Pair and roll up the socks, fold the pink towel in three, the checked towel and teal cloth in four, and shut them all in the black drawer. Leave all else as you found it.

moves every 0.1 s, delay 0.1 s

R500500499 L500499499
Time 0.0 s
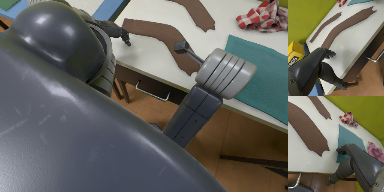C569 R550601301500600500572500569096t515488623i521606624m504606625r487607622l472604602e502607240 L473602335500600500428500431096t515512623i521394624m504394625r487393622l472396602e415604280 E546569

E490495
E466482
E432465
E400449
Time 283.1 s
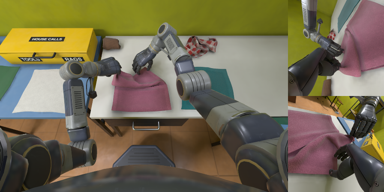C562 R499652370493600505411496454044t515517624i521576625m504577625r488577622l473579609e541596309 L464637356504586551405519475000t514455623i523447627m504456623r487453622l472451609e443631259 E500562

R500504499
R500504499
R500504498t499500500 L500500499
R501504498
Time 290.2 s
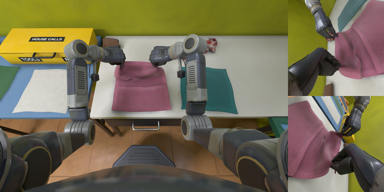C562 R516632365496591541401490512000t513536624i522550626m502550626r487547622l473549609e548624278 L469631366504590544403514479000t514454623i523447627m504456623r487453622l472451609e440626276 E500562

R502492492508503502500 L501494493507500500500
R502493489508502501500 L501494491508500500500
R502493487508502501500 L501493489508500500500
R502492486509502502500 L501493488507500500500
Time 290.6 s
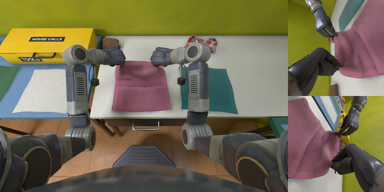C562 R516629362496587550402487515000t513537624i522550626m502550626r487547622l473549609e548627273 L470628363504585552403516481000t514454623i523447627m504456623r487453622l472451609e441628271 E500562

R502493485509502502500 L500493485507500500500
R501494484508503502500 L500493483508500500500
R501494483508503502500 L501493481508500500500
R501495482508502501500 L501493480507500500500
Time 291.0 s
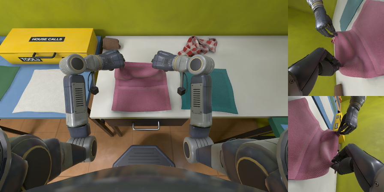C562 R517625355496578562403482517000t513537624i522550626m502550626r487547622l473549609e549631259 L470625356504578563403518483000t514454623i523447627m504456623r487453622l472451609e443631260 E500562

R501496483507502501500 L500493481506500500500
R500496485506502501500 L500494483506500500500
R500497489505501501500 L500496487504500500500
R500498493503501501500 L501497491502500500500
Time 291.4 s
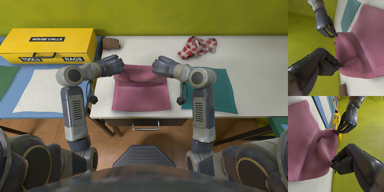C562 R517624350497572569404479517000t513537624i522550626m502550627r487547622l473549609e550632251 L470622350504572569403520485000t514454623i523447627m504456623r487453622l472451609e444632253 E500562

R500499496 L501498495
R500500498t508542477 L500500498501500500500
L500500499
hold
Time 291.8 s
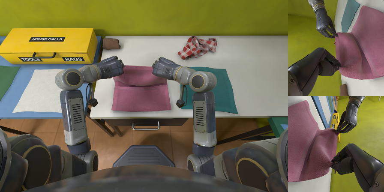C562 R517623348496571570404478518000t513537624i522550626m502550627r487547622l473549609e551632247 L470622349504571570403520485000t514454623i523447627m504456623r487453622l472451609e445632250 E500562

hold
hold
hold
hold
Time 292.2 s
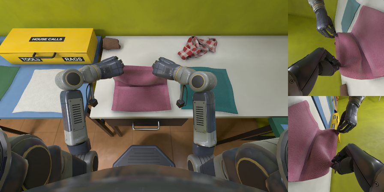C562 R517623348496571570404478518000t513537624i522550626m502550627r487547622l473549609e551632247 L470622349504571570403520485000t514454623i523447627m504456623r487453622l472451609e445632250 E500562

hold
R500500496501500500500 L500500496501500500500
R500500492502500500500 L500500491502500500500
R500501487504500500500 L500501486503500500500
R500503483505500500500 L500503482505500500500
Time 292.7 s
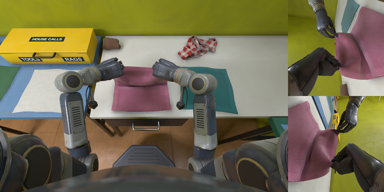C562 R517624345497569572404478517000t513537624i522550626m502550627r487547622l473549609e552632242 L470622345504570572403520486000t514454623i523447627m504456623r487453622l472451609e446632245 E500562

R500504482505500500500 L500504481505500500500
R500504483505500500500 L500505482505500501500
R500505484505500500500 L500505483505500501500
R500505484505500500500 L500506483505499500500
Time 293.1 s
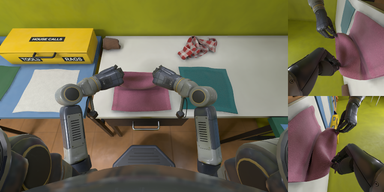C562 R517626339496564577404476515000t513537624i522550626m502550627r487547622l473549609e554631230 L470624338503564577403520487000t514454623i523447627m504456623r487453622l472451609e450631232 E500562

R500506484505500500500 L500506483505499500500
R500506484505500500500 L500507484505500500500
R500506485505500500500 L500507484505500500500
R500507486505500500500 L500507485505500500500
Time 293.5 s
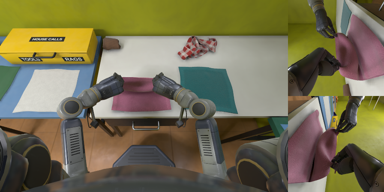C562 R517628333497558581404475514000t513537624i522550626m502550627r487547622l473549609e555628221 L470627332503559581403522488000t514454623i523447627m504456623r487453622l472451609e452628222 E500562

R500508486504500500500 L500507485504500500500
R501508486503500500500 L500508485503500500500
R500508486503500500500e512488481 L500509486503500500500e510488480
R500509487503500500500 L500511487503500500500
